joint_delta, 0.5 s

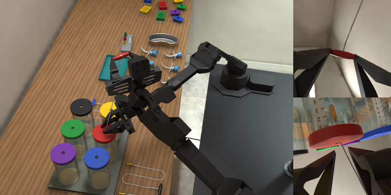R joints 54 48 51 -51 24 57, 546 85 191, 77 50 -39, -55 83 -1, 28. L joints 28 -7 73 65 29 -56, 441 166 619, 57 -80 17, 82 58 -3, 49. Camera 215 918 1241, 14 -69 -71, -98 -21 1

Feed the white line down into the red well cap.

R497494439572531411499 L526657411658447324490
